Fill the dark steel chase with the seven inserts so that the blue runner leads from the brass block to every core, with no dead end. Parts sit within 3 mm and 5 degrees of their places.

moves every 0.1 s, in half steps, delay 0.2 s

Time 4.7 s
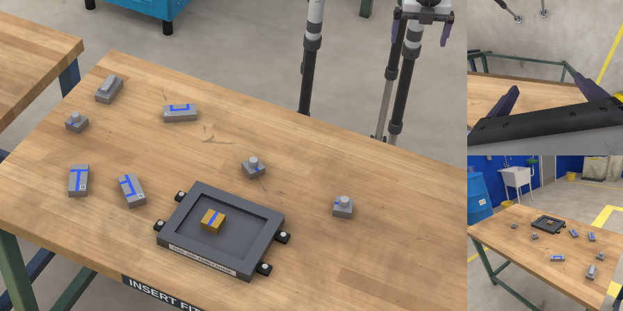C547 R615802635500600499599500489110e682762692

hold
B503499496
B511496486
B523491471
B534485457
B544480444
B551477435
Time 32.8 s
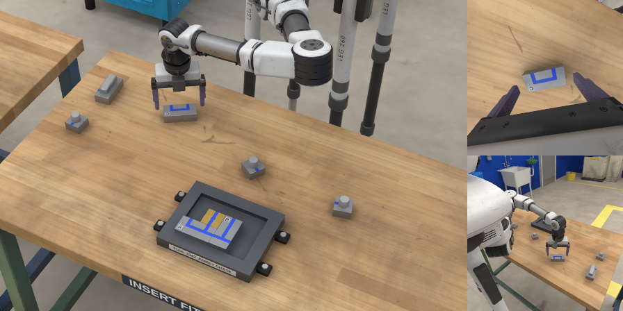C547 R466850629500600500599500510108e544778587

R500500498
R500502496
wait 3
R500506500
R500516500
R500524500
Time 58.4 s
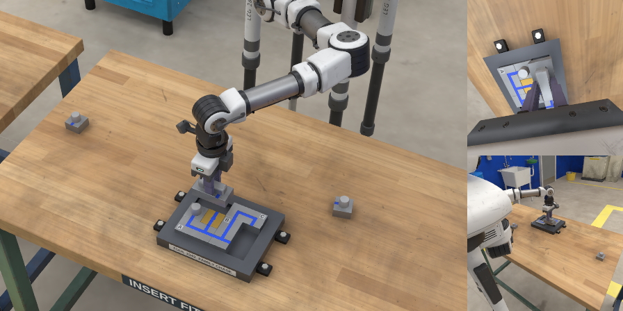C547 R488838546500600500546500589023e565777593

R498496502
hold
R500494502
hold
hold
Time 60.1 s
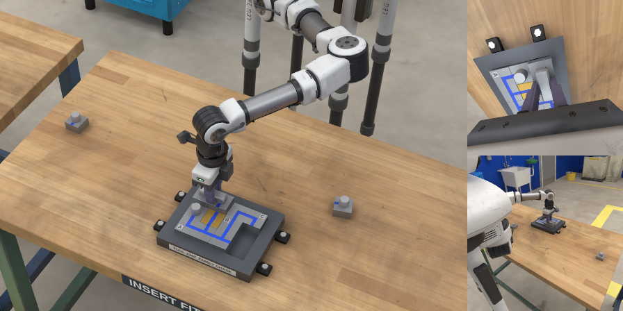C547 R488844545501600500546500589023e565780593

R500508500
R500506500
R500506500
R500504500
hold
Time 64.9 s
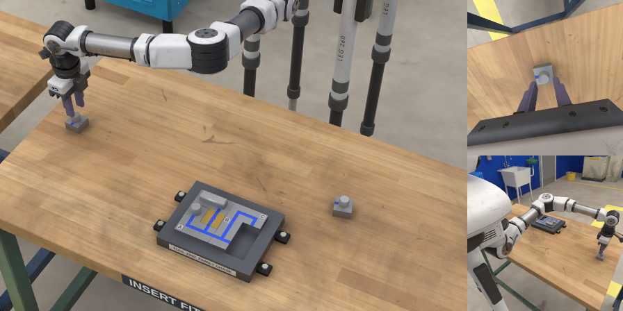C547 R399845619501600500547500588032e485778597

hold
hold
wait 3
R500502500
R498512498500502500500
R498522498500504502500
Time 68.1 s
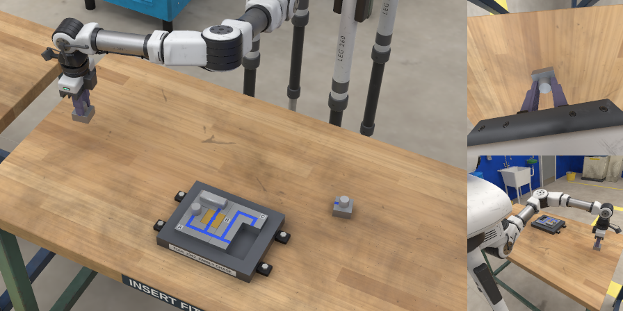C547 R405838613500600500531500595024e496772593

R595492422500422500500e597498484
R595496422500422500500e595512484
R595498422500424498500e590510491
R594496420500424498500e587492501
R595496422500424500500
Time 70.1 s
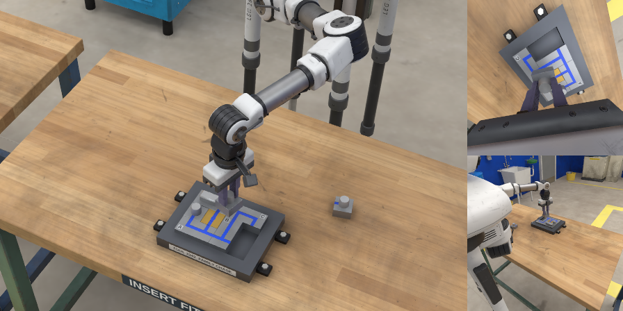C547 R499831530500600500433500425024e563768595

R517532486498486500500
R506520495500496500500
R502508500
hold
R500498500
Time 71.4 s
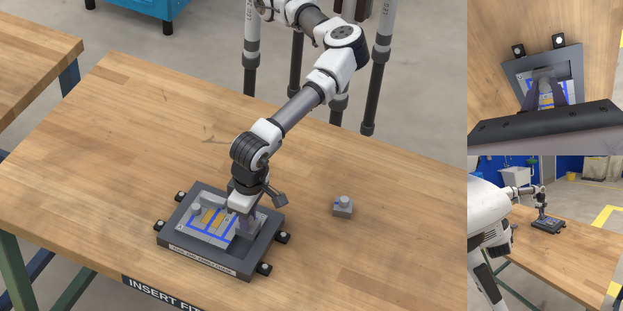C547 R508840523500600500454500411024e563773593

R498508502
R496506502
R496506502
R498508502
R500508502
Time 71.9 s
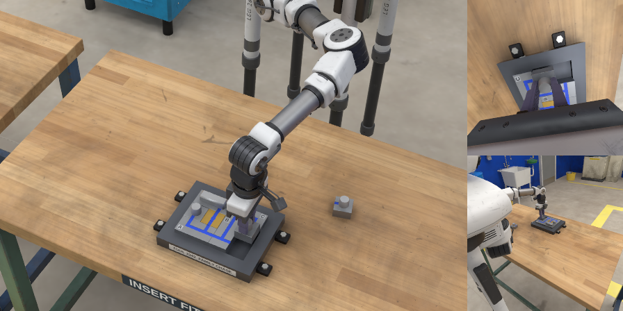C547 R507844523500600500454500411024e563775593

R500510502
R500508502
R500510502
R500508502
R500510502
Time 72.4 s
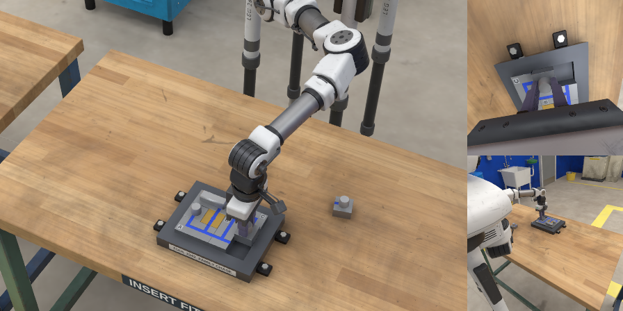C547 R507847523500600500454500411024e564776593

R500506502
hold
hold
R500502500500498500510
hold
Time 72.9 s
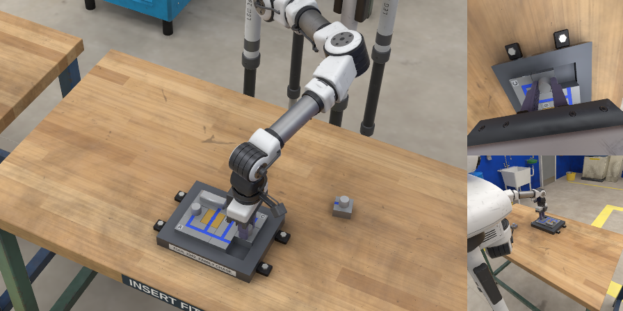C547 R507849523500600500454500411024e564777593

R500502500500500500500
hold
R500494500
R500482500
R502464502
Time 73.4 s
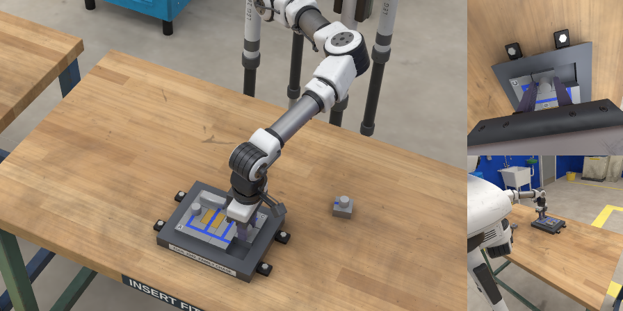C547 R507849523500600500454500411034e564777593

R504446502
R515446507500504500500
R534462515500510500500
R559484526502516500500
R584494536500524500500
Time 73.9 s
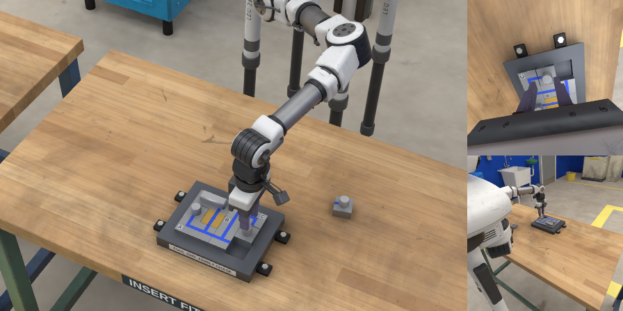C547 R509839524500600499453499412034e565772594

R603498544500530500500
R614500551500532500500
R618500550502532500500
R620502552502534500500e580506574
R616502550502534500500
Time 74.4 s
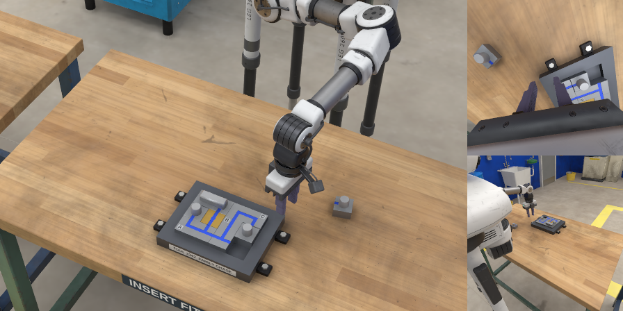C547 R530838533500600499436499423034e582769606

R612502549500532500500
R597510542500526500500
R576524534502520500500
R551534523502514500500
R527534511500508500500
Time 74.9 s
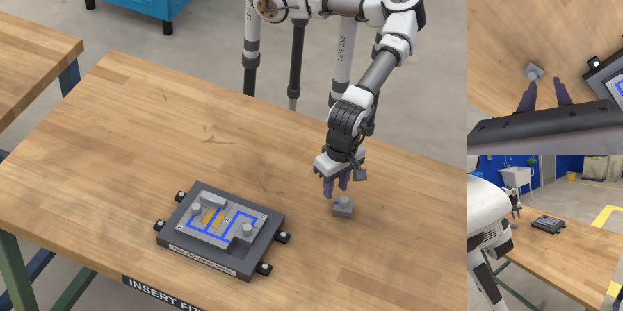C547 R560839545500600499417499445034e600771624

R510524503500504500500
R502514500
R500506500
hold
hold
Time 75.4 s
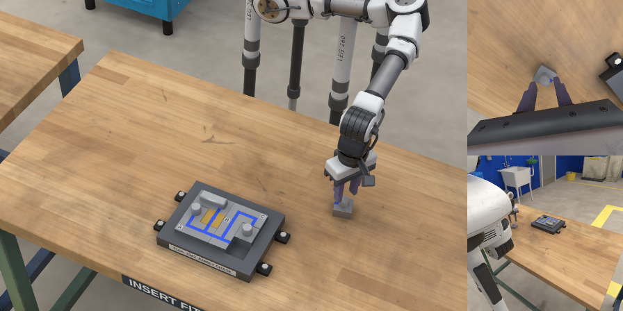C547 R565845547500600500414500450034e604774628

hold
R500508502500498500510
R500518504
R500530504
R498534502
R498530500
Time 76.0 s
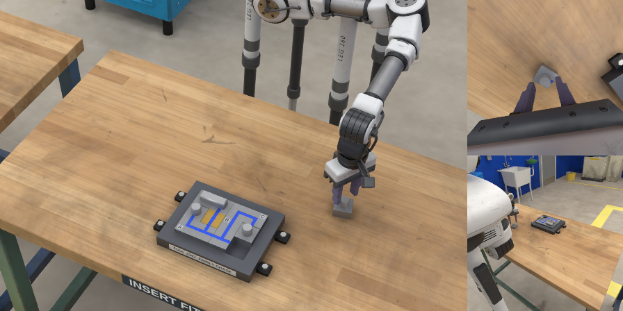C547 R565847547500600500414500449040e604775628

R500520500
R500510500
hold
hold
hold
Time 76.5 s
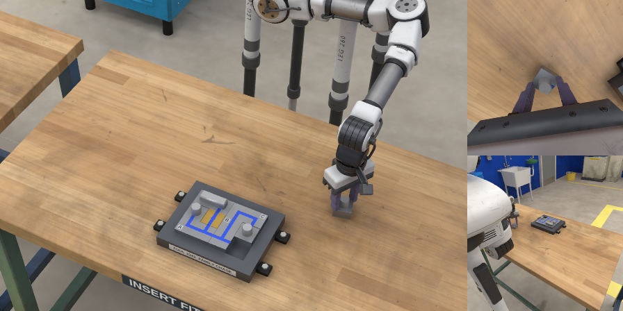C547 R565853548500600500414500449044e604778627

R500500500500500500468
hold
hold
hold
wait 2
R498492500
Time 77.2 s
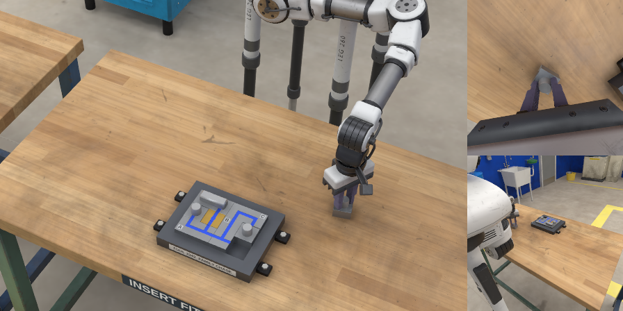C547 R565853548500600500414500449024e604778627

R496476498
R483450490500502500500
R464422478500504500500
R436408460500506500500
R412410447500510500500
R393430437500512500500
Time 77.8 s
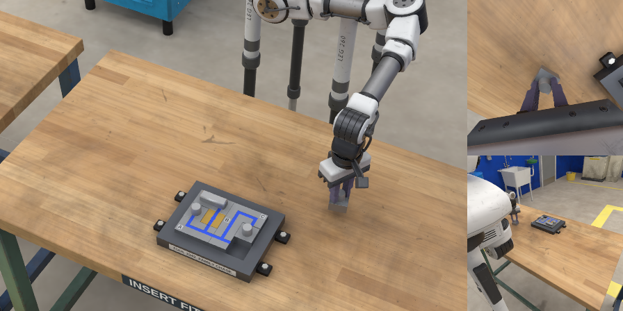C547 R560842545500600500413500450024e602774626

R384458431500512500500
R382482430498512500500
R382494432498512500500
R384498431498512500500
R384498431500512500500
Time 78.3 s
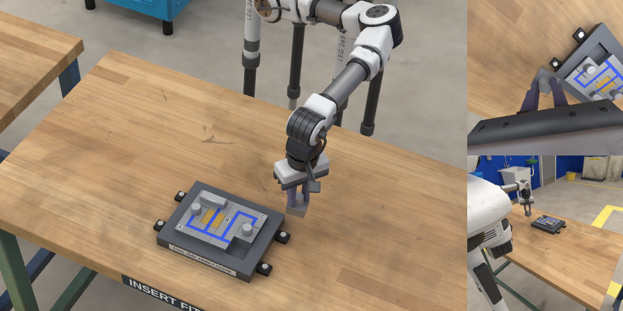C547 R533830529500600500409500459024e584769607

R395500436500512500500
R410504447498510500500
R438516462498506498500
R464532478498504498500
R485542489
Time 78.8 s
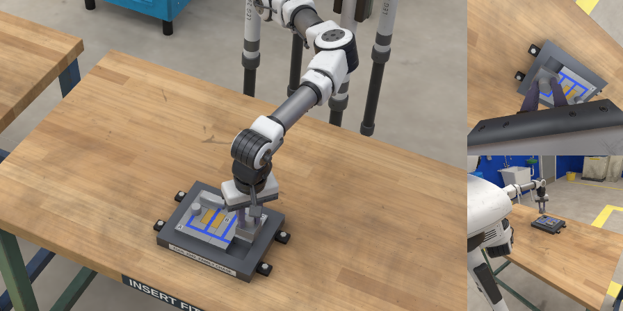C547 R506831515500600500405500468024e558774591

R498538496
R502522500
R502510502
hold
hold
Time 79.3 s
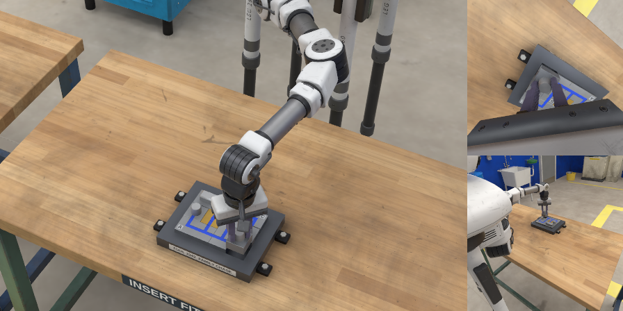C547 R503840513500600500405500469024e552779588

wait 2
R500500500
R502504500
R502508500500500502500
R502508500
R500508502
R499508506
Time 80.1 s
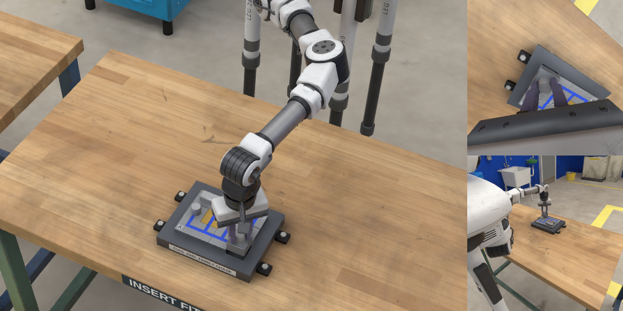C547 R503841513500600500405500469024e553780588

R497506508
R497506506
R498508502
R500510500
R500510500
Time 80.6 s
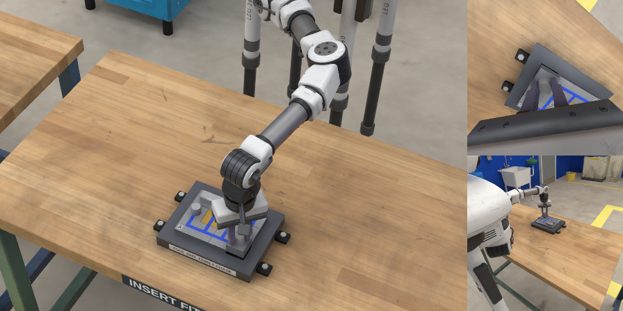C547 R503844514499600500405499469024e554781588

R500508500
R500508500
R500508500
R500510500
R500506500
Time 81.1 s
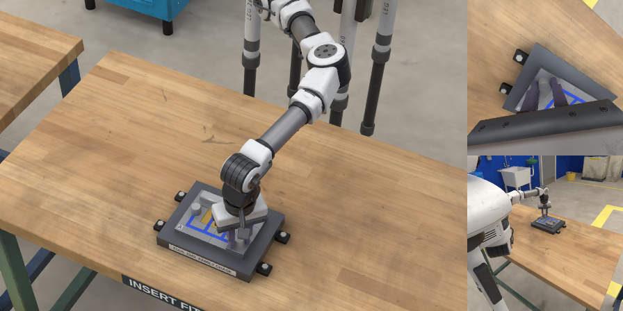C547 R503847514499600500405499469024e554782588

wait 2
R502502500500500500540
R502502500500500500540
R502502500500500500540
R500502500500500500540
R500500500500500500540
